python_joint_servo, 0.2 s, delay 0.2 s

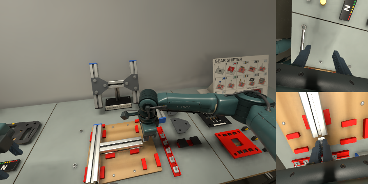R joints 73 34 -86 109 -105 89 -16, 408 -105 916, 0 0 -100, 100 0 0, 6. L joints 78 80 -79 125 88 -90 -46, 349 336 993, 0 0 -100, 100 0 0, 58. Torso joints 438. Base. Camera 115 -16 1381, 79 -15 -59, -18 -98 0
right.servo_j([1.273, 0.602, -1.505, 1.894, -1.835, 1.549, -0.283])
right.gripper.move(0.006)
left.servo_j([1.356, 1.405, -1.382, 2.181, 1.528, -1.571, -0.799])
left.gripper.move(0.058)
torso.move(0.438)
base.move(0.000, 0.000, 0.000)

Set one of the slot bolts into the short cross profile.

right.servo_j([1.274, 0.580, -1.506, 1.886, -1.837, 1.552, -0.271])
right.gripper.move(0.000)
left.servo_j([1.356, 1.403, -1.383, 2.181, 1.526, -1.572, -0.796])
